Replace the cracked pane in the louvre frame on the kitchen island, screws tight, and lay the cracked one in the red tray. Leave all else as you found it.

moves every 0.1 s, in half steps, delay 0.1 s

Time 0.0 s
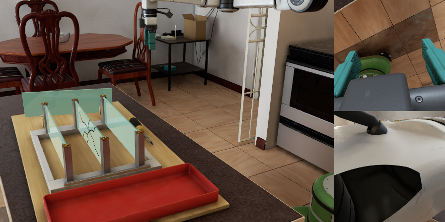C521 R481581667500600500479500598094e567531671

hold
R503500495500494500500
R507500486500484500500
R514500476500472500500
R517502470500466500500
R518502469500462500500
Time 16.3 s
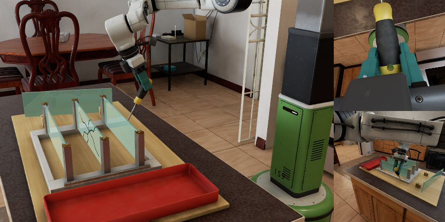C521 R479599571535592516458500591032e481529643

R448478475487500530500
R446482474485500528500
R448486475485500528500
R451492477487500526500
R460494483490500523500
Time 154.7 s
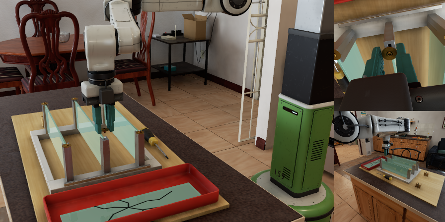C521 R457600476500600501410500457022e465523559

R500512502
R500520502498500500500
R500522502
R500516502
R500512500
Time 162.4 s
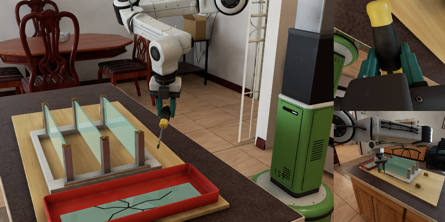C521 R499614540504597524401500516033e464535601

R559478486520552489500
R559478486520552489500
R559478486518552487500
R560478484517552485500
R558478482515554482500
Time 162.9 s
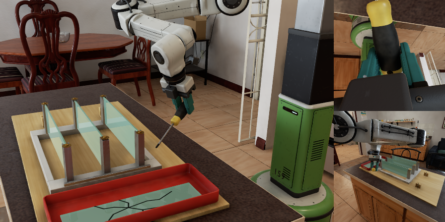C521 R516607536529589535423500564033e463539592

R550480478513552482500
R521490473509542485500
R490500466506530489500
R469508468503518492500
R463512477
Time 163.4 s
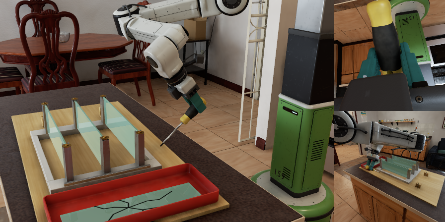C521 R524604529554580527455500589033e464544594

R474508487
hold
hold
hold
R481500493497500504500
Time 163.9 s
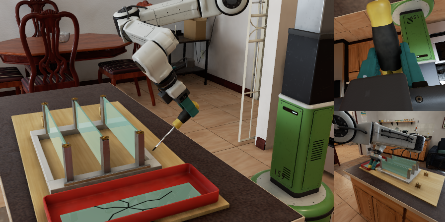C521 R519606526556578526458500591033e465545593

R462500483496500510500
R455486478493500517500e491464492
R455470478488500524508e490452498
R453464478485500530500
R453466480487500530508
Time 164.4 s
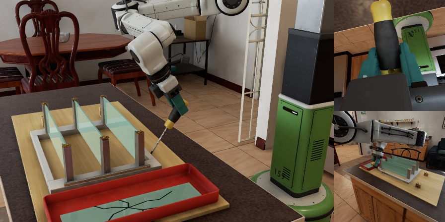C521 R509602521544587520458501591032e463539592

R451470477487500528500
R449474475487500528500
R448478475487500530500
R446482474487500530500
R445486476487500528500
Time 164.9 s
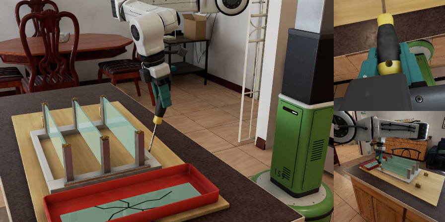C521 R497596516522597510458500591032e462529593

R449490477487500526500
R461494481488500522500e500484502
R474498487491500517500
R487508494
R496516499
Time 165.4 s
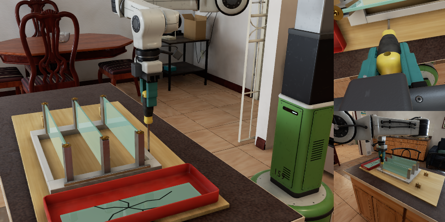C521 R485594510501600500457501590032e462525593

R500520500
R502520500
R502518500
hold
hold
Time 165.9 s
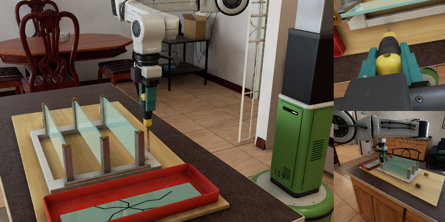C521 R484597510500600499457500591032e462528593

hold
R511492506500500500490
R520476512
R524464512
R524466512
R515480507e500480500
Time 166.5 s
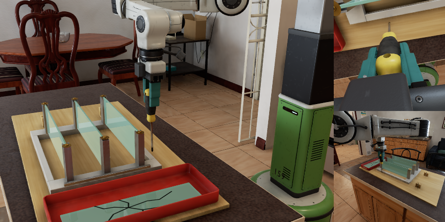C521 R488593512499600499457501590032e462526594

hold
hold
hold
hold
hold
R500472500500478500500
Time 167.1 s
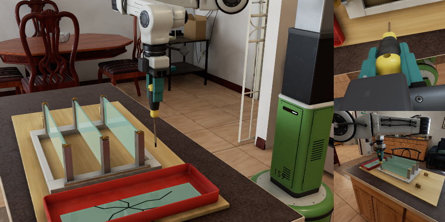C521 R490591512500600499457500591031e462523594

R502442500500454500500
R502418500500436500500
R502406500500424500500
R500400498500418500500
R499404496500416500500e507446497
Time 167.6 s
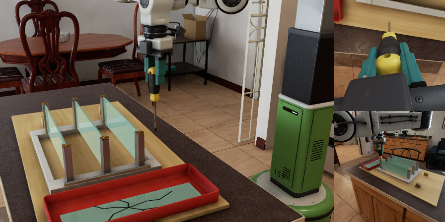C521 R490575512500600499424501564031e462514595

R485426481500410500500
R465452466500406502500
R450480451498406500500
R441498443498406500500e495522457
R436506438500404500500e497522449
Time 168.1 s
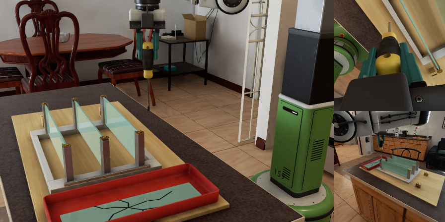C521 R485559507500600499400500497031e462509590

R436506438500404502500e499518447
R436508438498404502500e501518445
R435506440498404502500
R437506440498408502500
R442506445498416502500
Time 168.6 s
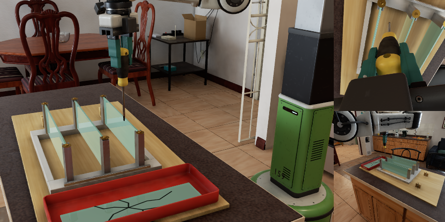C521 R467560490502600499445501417031e462514575

R456508458500436502500
R472510473500458502500e507498473
R486506487500478502500e503498484
R494500497e501502496
hold
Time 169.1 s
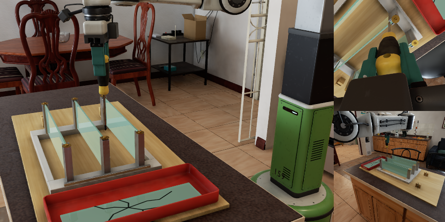C521 R457563480502600500492501400031e464516565

hold
R501500492
R503504482
R502506478
R501506480498500500500
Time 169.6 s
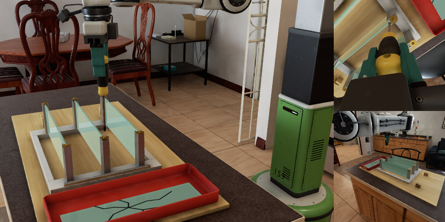C521 R457563478502600500493500400031e464517563

R502506488
R501510496
R500510500
R500510500500504500500
R500506500500528500500e500498502
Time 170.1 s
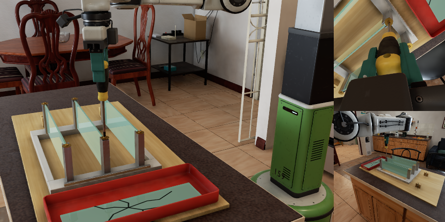C521 R457566476502600500493500400031e465518561

R500504500500548500500
R500504500500538500500
hold
hold
hold
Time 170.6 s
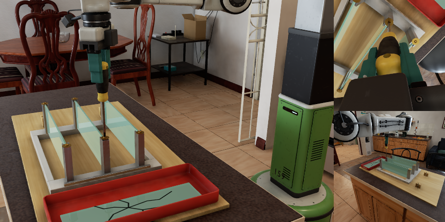C521 R457566476502600500469500405031e465518561

R502504500500544502500
R502504500500588502500e499496508
R500504500500608500500
R498504500500610500500
R500504500500610500500e499496506
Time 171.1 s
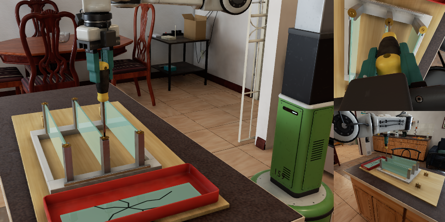C521 R457566476501600499427500431031e465517562

R500504500500610500500
R500504500500610500500
R500504500500610500500e499498504
R500504500500610500500
R500504500500610500500
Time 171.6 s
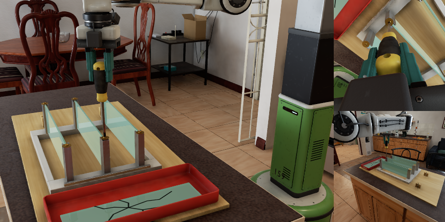C521 R457566476500600499401500513031e465516562

R500504500500610500500e500498500
R500504500500610500500
R500504500500610500500e500498498
R500504500500610500500
R500504500500610500500e500496498
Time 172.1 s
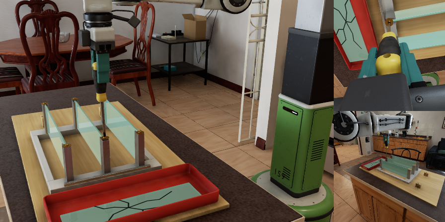C521 R457566476499600500466500594031e465516561

R500504500500610500500
R502504500500610500500e500496498
R502504500500610502500
R502504500500610500500e500496500
R500504500500604500500
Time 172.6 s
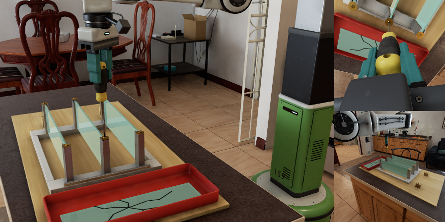C521 R457566476499600501551499586031e465514561

R500504500500566500500
R502504500498526500500
hold
hold
R500496500500484500500e502490502
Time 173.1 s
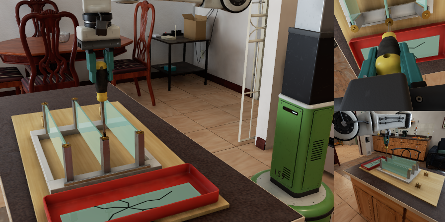C521 R457566476500600501591499542031e465514561

R500490500500464500500
R500488500498432500500
R500492500498404500500
R500498500500388500500e499502504
R500498500500386500500
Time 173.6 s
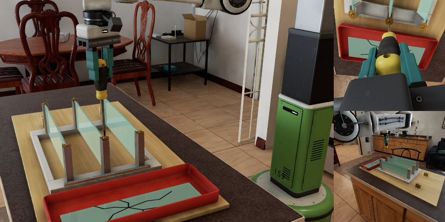C521 R457565476500600501562500578031e465514561

R502498500500386500500
R500500500500386500500e499506504
R500500498498384500500
R500498500498384500500e499500506
R502500500500386500500
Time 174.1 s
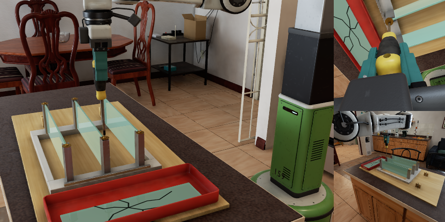C521 R457565476499600500474500597031e465515561

R500498500500386502500
R500498500500384500500e500504500
R500498500500384500500
R502498500498386500500e500500502
R502500500498386500500
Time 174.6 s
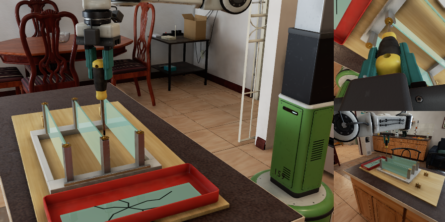C521 R457564476500600499401501515031e465516562

R500498502500384502500
R500500500500384502500e501504496
R502500500500386500500
R502498500500386500500e501502496
R500498500498384500500
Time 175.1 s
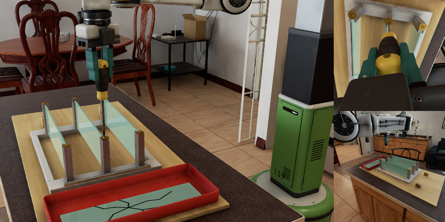C521 R457565476501600499437500422031e465518561

R500498500498384500500e500498498
R502500502500386500500
R502500500500392500500
R500506500500424500500
R500512500e500506500
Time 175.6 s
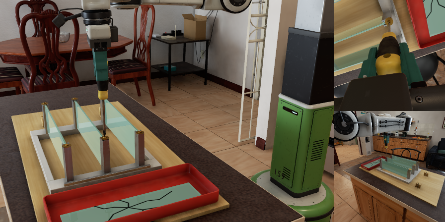C521 R457565476502600500525500403031e465518560

R500510500500530500500e500502502
R500504500500584500500e499498506
R500504500500610500500
R502504500500616502500e497500504
R500504500500618500500
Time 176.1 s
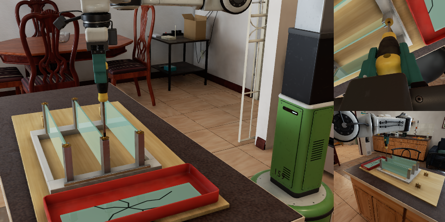C521 R457566476502600500501500400031e465519561

R500504500500618500500
R500504500500616500500
R500504498500614500500
R500504500500616500500
R500504500500616500500
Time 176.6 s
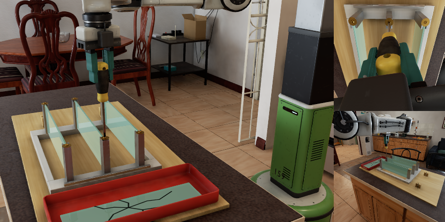C521 R457566476501600499414500449031e465520561

R500504500500616500500
R500504500500616500500
R500504500500616500500
R500504500500616500500
R500504500500616500500
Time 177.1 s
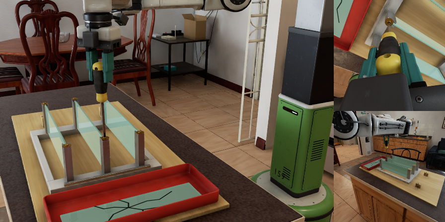C521 R457566476500600499413500549031e465524561

R500504500500616500500
R500504500500616500500
R500504500500616500500
R500504500500616500500
R500504500500616500500
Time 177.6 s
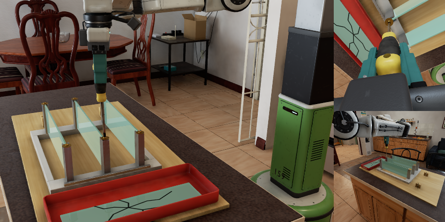C521 R457566476499600500489500599031e466527559

R502504500500616500500
R502504500500608502500
R500504500500568500500
R500504500500526500500
R500504500498506500500
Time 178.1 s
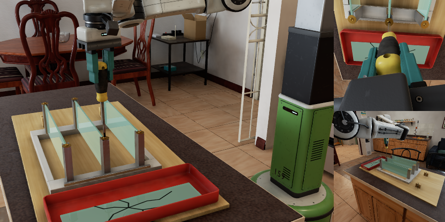C521 R457566476500600502578499562031e467532557

hold
hold
hold
hold
R500496500498484500500e495490505
R500490500498464500500e492468513
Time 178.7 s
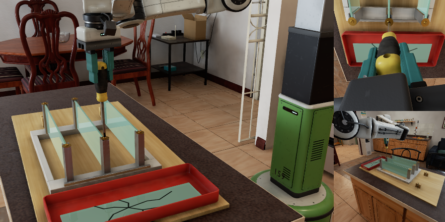C521 R457566476500600502579499561031e467532557

R500488500498430500500
R500490500500402500500e491430515
R500500500500388500500e493442517
R498496502498386500500
R500498500498386500500e497500506
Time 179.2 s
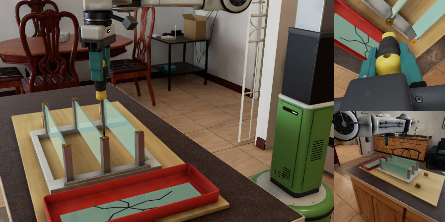C521 R457565476499600500515500599031e465520560

R500498500500386502500
R502498500500386502500e498498502
R502500498500384500500
R500498500500384500500e498498502
R500498500500386500500
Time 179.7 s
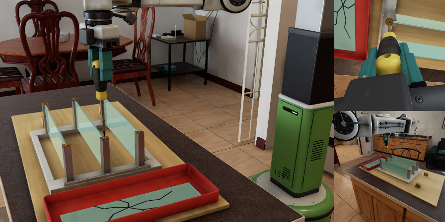C521 R457565476499600499422501562031e465521561

R500498500500386500500e498498502
R502498500500384500500
R502498500500384500500e498498502
R502498500498386500500
R500500500498386500500e500500498
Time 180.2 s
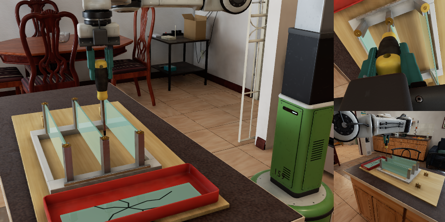C521 R457565476501600499407501464031e465520561

R500500500500384500500
R500498500500384502500e500498498
R500500502498386502500
R500498502498386500500
R502500500500384500500e500496498
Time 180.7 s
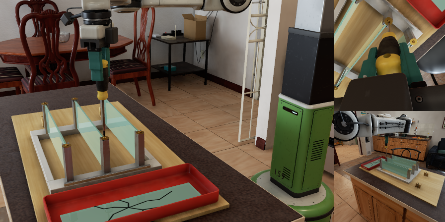C521 R457565476502600499484499401031e465521561

R502498500500384500500
R500500502500392500500
R500506500500424500500
R500512500e500504502
R500510500500532500500e499502504
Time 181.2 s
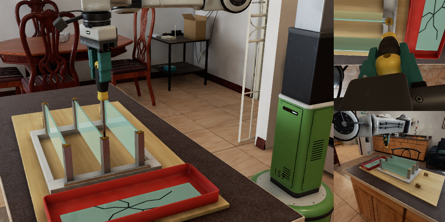C521 R457565476502600501563500422031e465521560

R500504500500584500500e499500506
R500504500500610500500
R502504500500616500500
R500504500500618500500e497502506
R500504500500618500500
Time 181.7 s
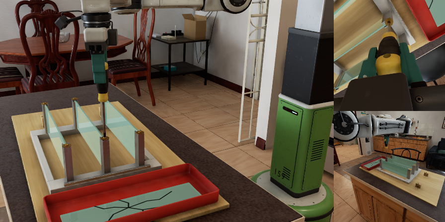C521 R457566476502600500491500400031e465522560

R500504500500618500500
R500504498500618500500e499504504
R500504498500618500500
R500504500500616500500e498498502
R500504500500616500500
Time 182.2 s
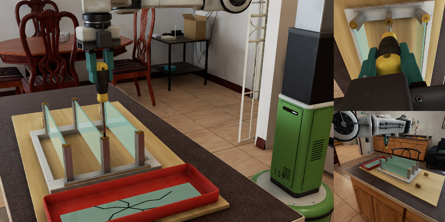C521 R457566476501600499409500458031e465522561

R500504500500618500500
R500504500500618500500
R500504500500616500500e500500502
R500504500500616500500
R500504500500616500500
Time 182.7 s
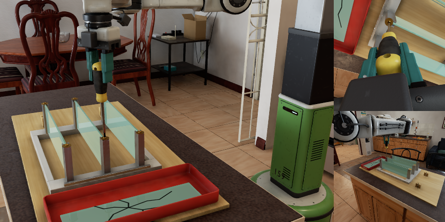C521 R457566476500600499418500558031e465522561

R500504498500616500500e501504496
R500504500500616500500
R502504500500616502500
R502504500500616502500e500496502
R500504500500616500500
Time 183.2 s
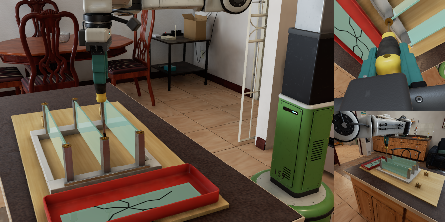C521 R457566476499600500509500600031e465523560

R500504500500610500500
R500504500500570500500
hold
R500504500500506500500
hold
